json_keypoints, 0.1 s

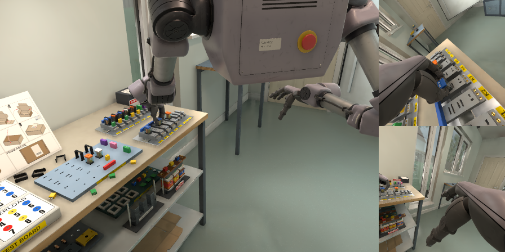R 318 -239 211, 45 38 -81, 89 -17 42, 96, tips 15 -12 123, 26 105 124, 5 106 125, -16 106 122, -40 102 103. L 641 218 63, 3 0 -100, -72 69 -2, 15, tips 16 -33 124, 22 -63 125, 5 -62 125, -12 -43 56, -28 -40 50. Base. Camera -650 342 655, 88 -19 -44, -23 -97 -3
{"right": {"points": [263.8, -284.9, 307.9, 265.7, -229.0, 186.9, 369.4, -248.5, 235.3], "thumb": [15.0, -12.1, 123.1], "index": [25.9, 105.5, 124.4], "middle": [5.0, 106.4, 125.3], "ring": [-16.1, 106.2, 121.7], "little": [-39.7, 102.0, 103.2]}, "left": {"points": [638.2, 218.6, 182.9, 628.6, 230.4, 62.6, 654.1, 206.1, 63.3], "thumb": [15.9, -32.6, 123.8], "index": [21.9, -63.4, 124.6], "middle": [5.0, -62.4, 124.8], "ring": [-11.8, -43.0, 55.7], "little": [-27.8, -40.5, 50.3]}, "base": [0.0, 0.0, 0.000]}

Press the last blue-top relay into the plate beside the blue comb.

{"right": {"points": [262.2, -285.6, 307.7, 264.0, -229.8, 186.7, 367.7, -249.2, 234.9], "index": [25.9, 105.4, 124.4], "ring": [-16.1, 106.2, 121.8]}, "left": {"points": [631.2, 218.5, 167.8, 625.5, 225.5, 47.7, 640.2, 211.5, 47.9], "thumb": [20.6, -69.0, 105.9], "index": [20.9, -46.1, 118.5], "middle": [5.0, -43.3, 116.3], "ring": [-11.7, -43.1, 55.7], "little": [-27.6, -40.5, 50.3]}, "base": [0.2, -0.1, 0.000]}
